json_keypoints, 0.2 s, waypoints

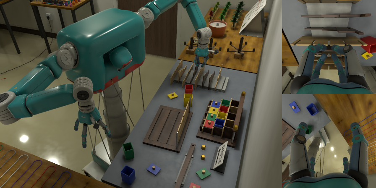R 327 -385 289, -1 -1 -100, -91 -41 1, 126, tips 0 -73 123, 72 0 123, 0 72 123, -72 0 123. L 292 525 129, 0 0 -100, 88 -47 0, 22, tips 0 18 123, 18 0 123, 0 -18 123, -18 0 123. Base. Camera 976 -772 1045, -54 57 -62, 75 66 -5
{"right": {"points": [328.1, -383.4, 409.4, 393.3, -354.4, 288.4, 260.4, -415.1, 290.4], "thumb": [0.0, -72.6, 123.2], "index": [72.4, 0.0, 123.3], "middle": [0.0, 72.5, 123.2], "ring": [-72.4, 0.0, 123.3]}, "left": {"points": [292.2, 524.8, 249.5, 310.4, 515.2, 129.4, 273.2, 535.1, 129.6], "thumb": [0.0, 18.0, 122.9], "index": [17.9, 0.0, 123.3], "middle": [0.0, -17.7, 123.1], "ring": [-17.6, 0.0, 123.1]}, "base": [0.0, 0.0, 0.000]}

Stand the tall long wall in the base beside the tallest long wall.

{"right": {"points": [328.2, -383.4, 409.4, 393.4, -354.4, 288.4, 260.5, -415.0, 290.5], "thumb": [0.0, -72.5, 123.2], "index": [72.3, 0.0, 123.3], "middle": [0.0, 72.3, 123.3], "ring": [-72.3, 0.0, 123.3]}, "left": {"points": [292.7, 524.7, 245.3, 311.0, 515.1, 125.2, 273.4, 535.2, 125.4], "thumb": [0.0, 18.3, 123.0], "index": [18.2, 0.0, 123.4], "middle": [0.0, -18.0, 123.3], "ring": [-18.0, 0.0, 123.2]}, "base": [0.2, 0.0, 0.000]}
